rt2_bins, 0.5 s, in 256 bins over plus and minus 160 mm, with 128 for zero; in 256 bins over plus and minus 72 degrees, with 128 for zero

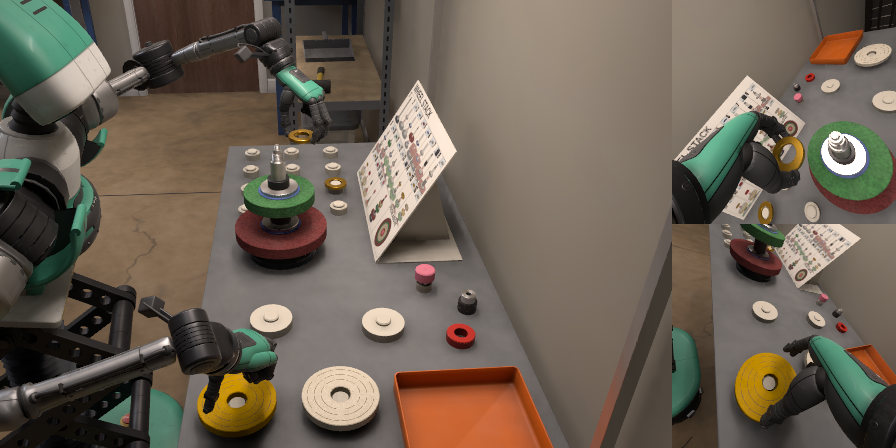R 369 -367 857, -12 13 -98, 74 67 0, 96, tips 15 -12 123, 23 105 125, 6 106 125, -10 40 66, -21 39 60. L 562 137 1035, -6 -8 -99, -78 63 -1, 51, tips 15 -14 124, 23 -80 125, 5 -79 125, -10 -42 56, -22 -42 51. Base. Camera 371 -1066 1574, 18 83 -53, 98 -21 0

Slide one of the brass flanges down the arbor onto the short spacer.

0 128 128 128 128 128 128 0 128 128 128 128 128 128 128 128 128 128 128 128 128 128 128 86 92 144 129 128 130 159 127 128 129 128 128 128 129 128 129 128 127 127 128 128 128 128 128 128
